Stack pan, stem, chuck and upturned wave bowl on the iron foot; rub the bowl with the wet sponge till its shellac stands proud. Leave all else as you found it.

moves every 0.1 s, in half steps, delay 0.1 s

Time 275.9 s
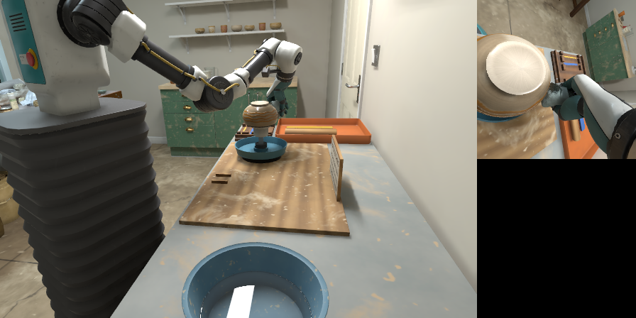C521 R538565529525596492448520583000t516546621i522559625m504556625r487551622l472554609e478534471

R508534472490512513500
R482520547494476508500
R450508580495456507500
R429502568495454504500
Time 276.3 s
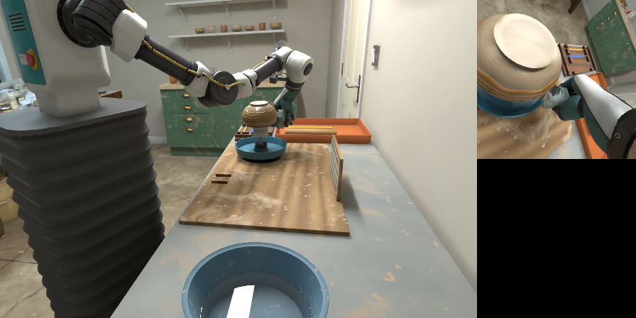C521 R537573529516598486442521579000t516546621i522558625m504556625r487551622l472554609e480528477

R467500517497484503500
R524498464500520500500
R551498422500542500500
R539498414502546499500
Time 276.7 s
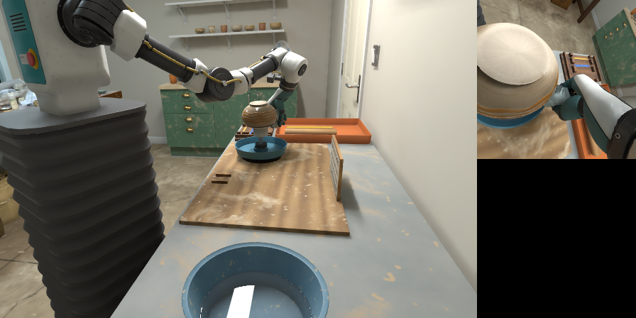C521 R536573528515598484442521579000t516546621i522559625m504556625r487551622l472554609e479528478

R515498469502518499500
R488494544502480499500
R455484586503456497500
R433478579503452495500
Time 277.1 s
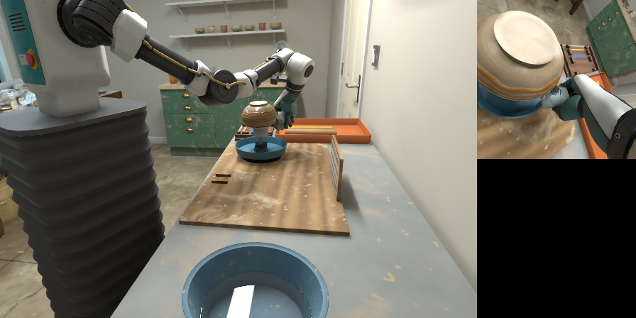C521 R536573529515598486441520578000t516546621i522558625m504556625r487551622l472554609e480528478

R471478525505482490500
R530480467508520491500
R559480421509544489500
R549476410508546488500
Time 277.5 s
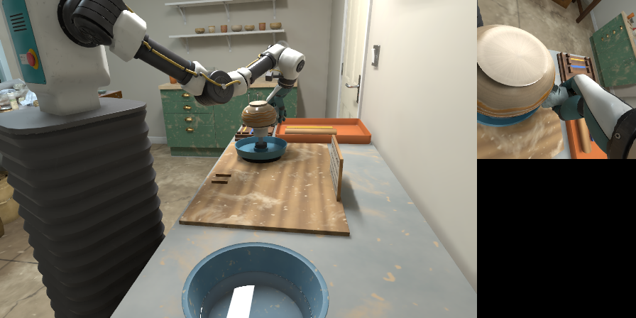C521 R537570529521597489443521579000t516546621i522559625m504556625r487551622l472554609e478530476

R514464470508516488500
R480454551508478488500
R448452584508460488500
R428460567508458488500
